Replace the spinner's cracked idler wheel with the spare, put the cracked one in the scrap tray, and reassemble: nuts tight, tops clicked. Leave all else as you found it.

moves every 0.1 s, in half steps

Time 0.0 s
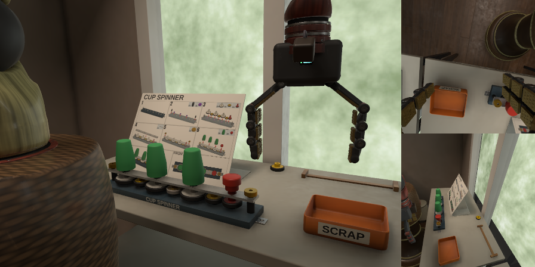C512 R539536361500600500406500534132e468391366

R498496499
R494488507500502500500
R489476516500504500460
R478476539500506500460
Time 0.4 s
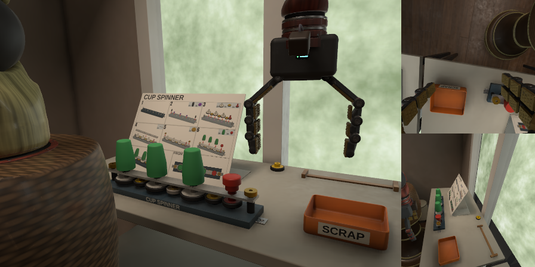C512 R538533364500600500407500536127e466390367

R465486569500510500460
R455496587500512500460
R454496591502512501460
R454498591502512501460
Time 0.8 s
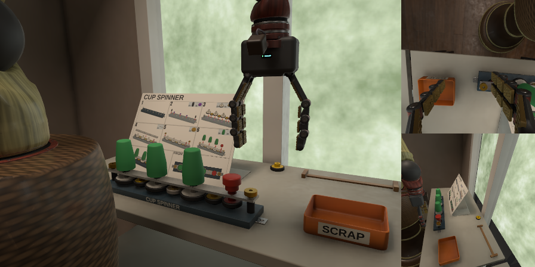C512 R529533383500600499410500544092e460387374

R454498591502512499460
R454496591502512499468
R455496589502512501500
R461496576502510501500
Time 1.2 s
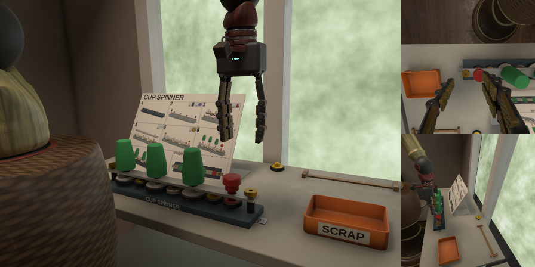C512 R520533402501600499415501552056e454385381

R471498556502506501500
R482498532
R493498510504502501500
hold
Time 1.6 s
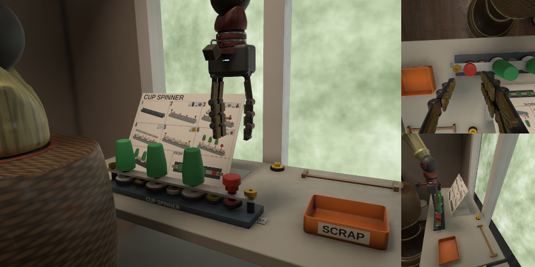C512 R517533408500600500416500554055e452385384

hold
hold
hold
R496496501
R496494501
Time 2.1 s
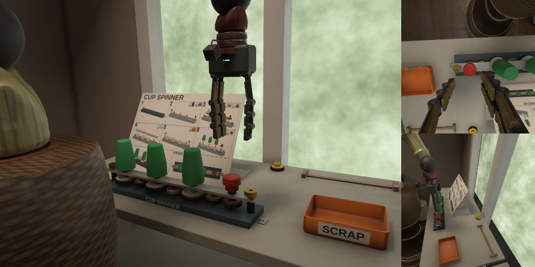C512 R517533408500600500416500554055e452385384

R496494499
hold
hold
R496500499
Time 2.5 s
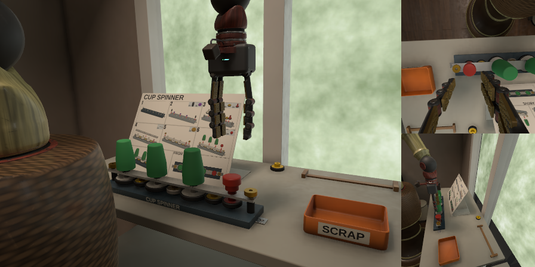C512 R516532408500600500416500554056e452385384

R496518499
R496544501
R495574503
R495592503
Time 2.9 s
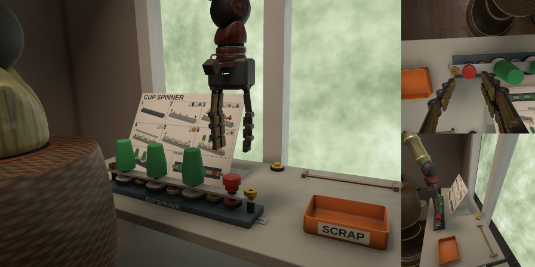C512 R516542409500600500416500554055e459389386

R494588500
R494570498
R496544499
R494526498501500498476
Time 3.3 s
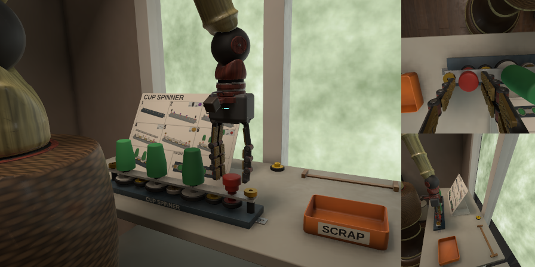C512 R516558409500600500416500554056e469398391

R496508499
R496502499
hold
hold
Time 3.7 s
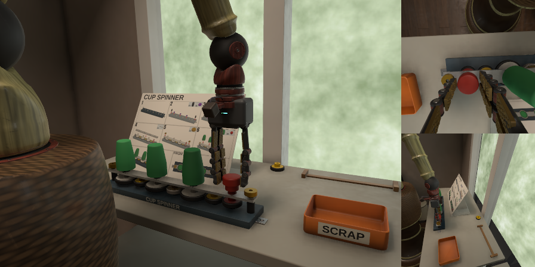C512 R515560409500600500416500554045e470399391

hold
hold
hold
hold
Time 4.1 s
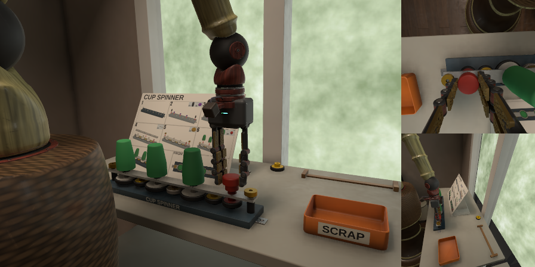C512 R515560409500600500416500554042e470399391

R499490498
R499484498
R498480499
R498480499
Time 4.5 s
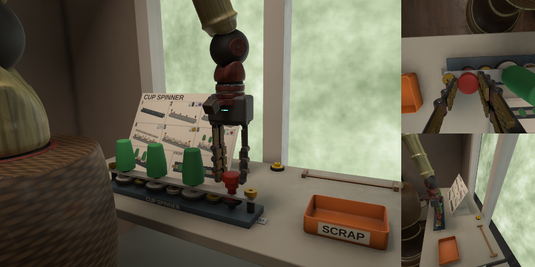C512 R515558409500600500416500554041e468398390

R498480499
R498478499
R498464499
R504456501
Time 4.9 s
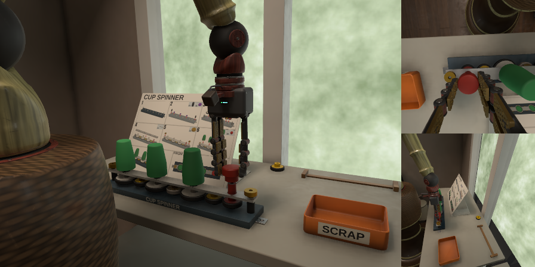C512 R515553409501600500416500554041e465395389

R529454507
R559460513499500502500
R584476521
R593494523
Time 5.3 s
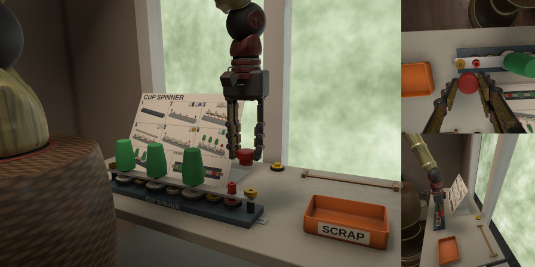C512 R527546412499600500416499554041e467395389

R593506523
R586516521
R564544517
R541572510
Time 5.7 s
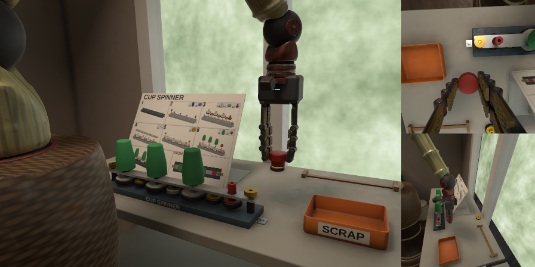C512 R546551417499600500416499554041e481404393

R518590503
R502592501
R494580498499500498500
R494558498
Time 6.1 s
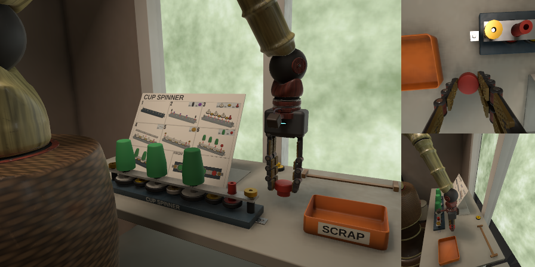C512 R549570418499600499416500554041e491417397

R496538499501500498500
R496522499501500498514
R497506497
R496500499
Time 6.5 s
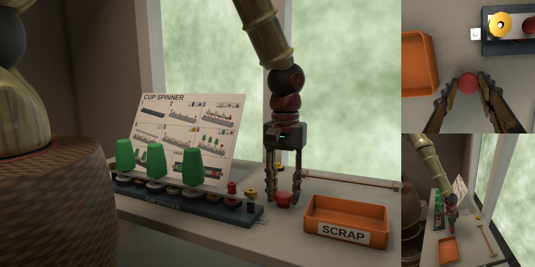C512 R549576418500600499416501554041e493421398

hold
hold
hold
hold
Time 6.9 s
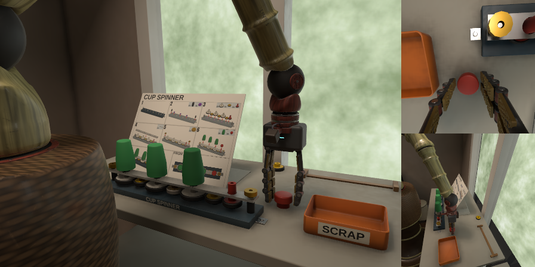C512 R548577418500600499416500554056e493421398

hold
hold
hold
R499476498
R499454498
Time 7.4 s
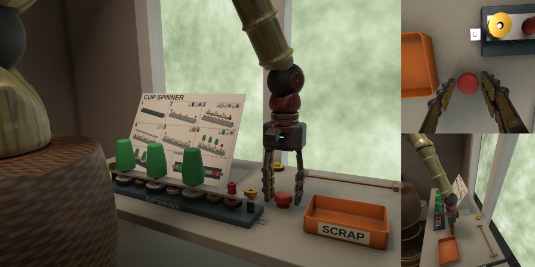C512 R548575418500600499416501554056e492420398

R498426499
R496408499
R496396501
R487398500501500502512
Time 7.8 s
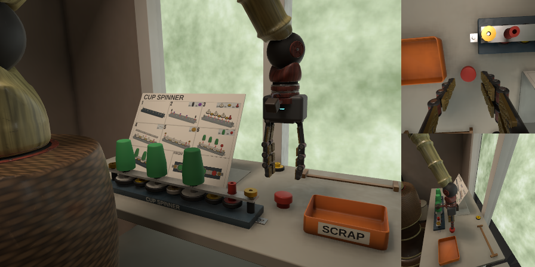C512 R548557417501600499416501554056e484408395

R467408505
R444422506
R421446508
R405468509
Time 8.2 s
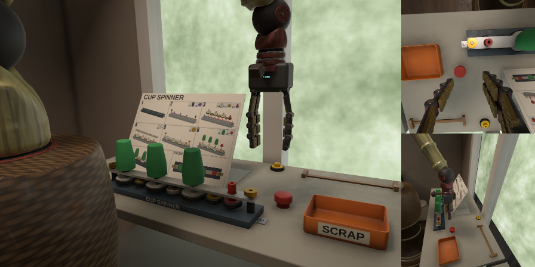C512 R537541419500600500416500554067e470396392

R399488510
R399494512
R399498512
R397498509
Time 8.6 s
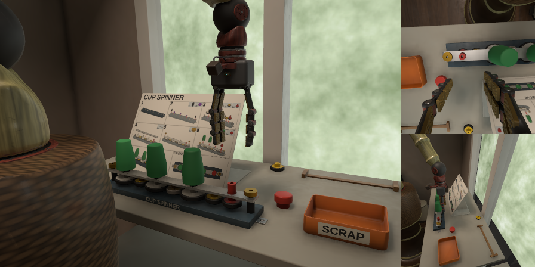C512 R518540421500600500416501554067e457390392

R400496508
R403496509
R422498508
R446498505
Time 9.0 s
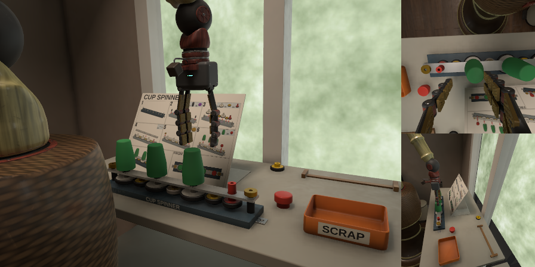C512 R496540423501600500416501554067e446386391

R475498501
R492496500
hold
hold
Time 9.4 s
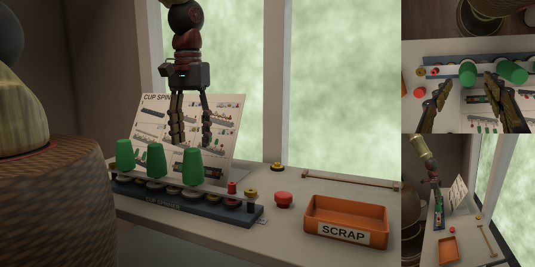C512 R493540424500600500416500554067e444385390

R499498498
hold
R499498498
hold
R499498498
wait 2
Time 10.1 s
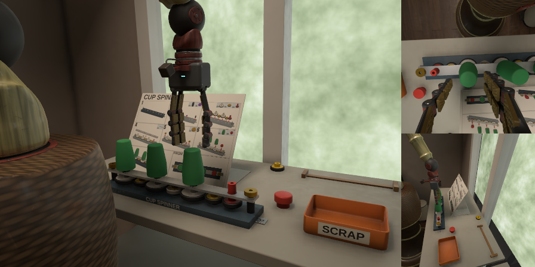C512 R493540423500600500416500554067e444385390

R499514498
R499532498
R499554498
R498566499
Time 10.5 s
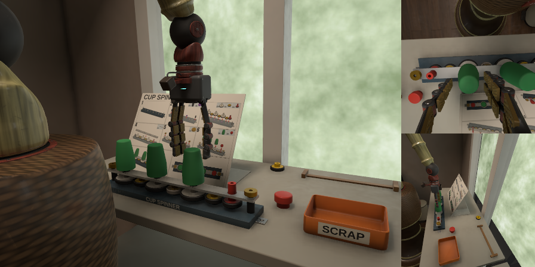C512 R493549423499600500416500554067e449389394

R497562497e548536535
R497546497e536528527
R499528498e524520518
R496516499501500498476e513514512
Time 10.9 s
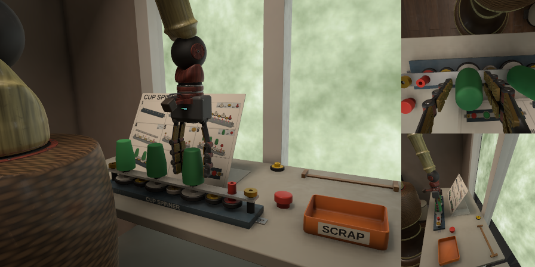C512 R493559423499600500416500554068e458395399

R498506499e506508508
Re505506506
hold
hold
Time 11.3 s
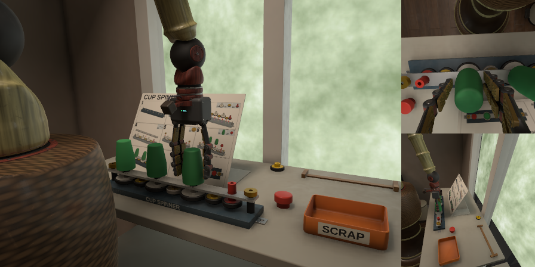C512 R493560423500600500416500554063e458396400

hold
hold
hold
hold
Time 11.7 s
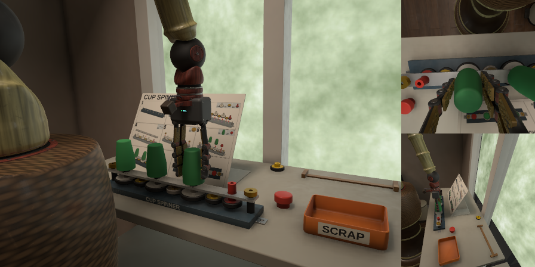C512 R493560423500600500416500554054e458396400

R499490498
R499484498
R498480499
R498478499
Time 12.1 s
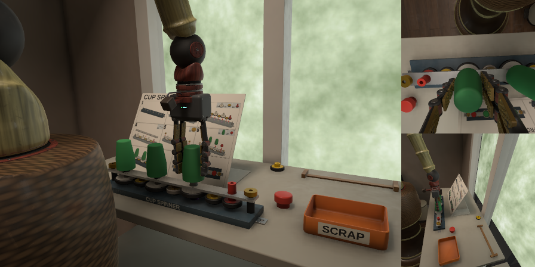C512 R493557423500600500416500554053e457394399

R498480499
R499478498
R499466498
R504456501
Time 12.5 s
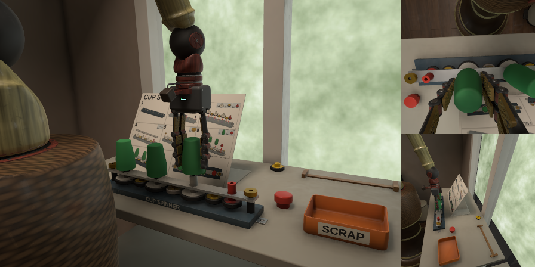C512 R493552423500600500416500554053e453391396

R530454505
R560460509
R585476515
R597494516
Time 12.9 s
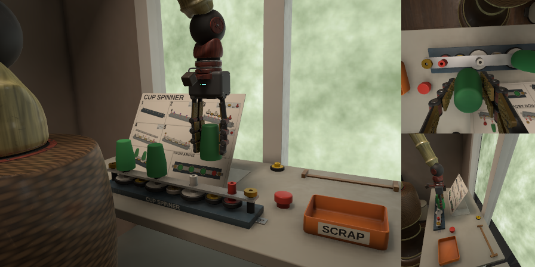C512 R507545426499600500416499554053e455390395

R597508516
R592520515
R574544510
R554568508
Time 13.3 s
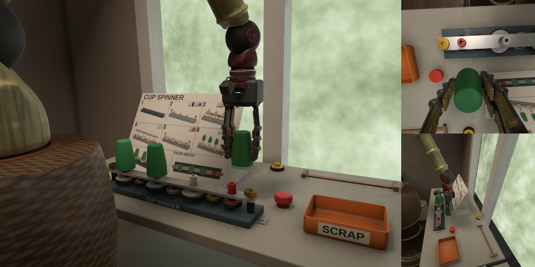C512 R526553429499600499416499554053e470399399

R530586505
R510592501
R496580499
R494560498
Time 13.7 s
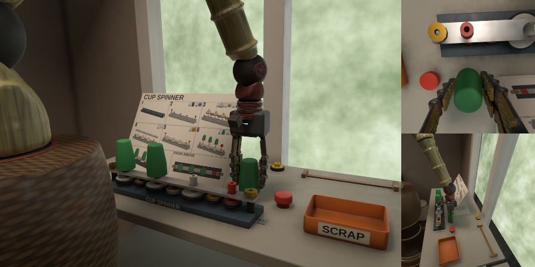C512 R529572430499600500416500554053e481412404

R494538498
R494522498501500498515
R498508499
hold
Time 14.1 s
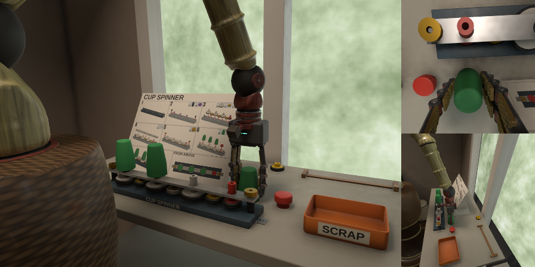C512 R529576429500600500416500554053e484416406

hold
hold
hold
hold
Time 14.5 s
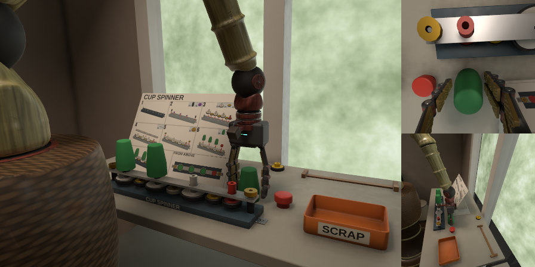C512 R529577429500600500416500554068e484416406

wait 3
R498496499
hold
R498494499
hold
hold
